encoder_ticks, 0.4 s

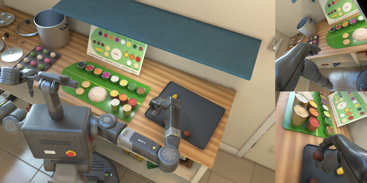R joints 92 122 -85 120 119 -58 -47, 276 -469 68, 2 1 -100, 81 59 2, 28, tips 16 24 124, 24 68 125, 7 67 125, -10 42 59, -22 40 53. L joints 153 49 -65 136 126 -107 94, 222 156 325, 0 0 -100, -100 0 0, 96, tips 15 12 123, 21 -106 124, 4 -106 125, -13 -107 122, -28 -104 102. Torso joints 185. Base. Camera -517 -369 1307, 60 1 -80, 5 -100 3
3098,3441,1076,3413,3401,1383,1516,28,16,24,124,24,68,125,7,67,125,-10,42,59,-22,40,53,3792,2608,1307,3591,3484,835,3122,96,15,12,123,21,-106,124,4,-106,125,-13,-107,122,-28,-104,102,185,0,0,2048

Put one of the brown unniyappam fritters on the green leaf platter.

3076,3337,1167,3519,3297,1414,1774,13,16,29,123,23,65,124,7,64,124,-10,41,60,-21,41,54,3792,2608,1307,3591,3484,835,3122,96,15,12,123,21,-106,124,4,-106,125,-13,-107,122,-28,-104,102,185,0,0,2048
